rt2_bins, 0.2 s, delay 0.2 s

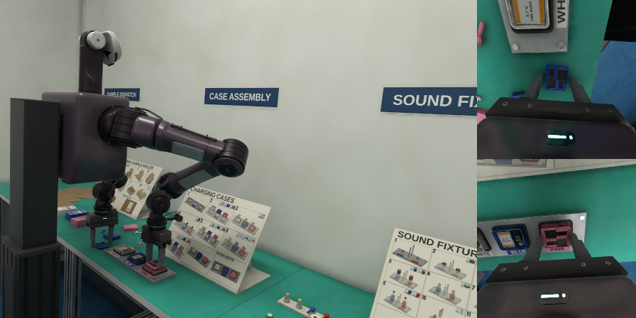R 212 -181 43, 0 0 -100, 0 -100 0, 56. L 182 139 19, 0 0 -100, -99 11 0, 56. Base. Camera -441 -1076 550, 76 64 -12, 65 -75 8

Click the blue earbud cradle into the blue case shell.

0 127 128 120 128 128 128 144 128 128 128 128 128 128 168 128 128 128
